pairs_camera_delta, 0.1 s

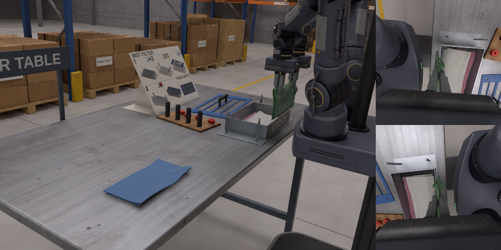R 436 -173 1477, -5 94 33, 83 22 -50, 5. L 342 -132 1341, -5 94 33, -84 -22 50, 5. Base. Camera 491, 5 -94 -33

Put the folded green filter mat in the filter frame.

R: position x=+9 y=+20 z=+0 rotation rx=-0.1 ry=+0.0 rz=-0.2 grip=-5 | L: position x=+10 y=+20 z=-1 rotation rx=+0.1 ry=-0.4 rz=-0.1 grip=-1 | base forward=+0 left=+0 turn_left=+0.0
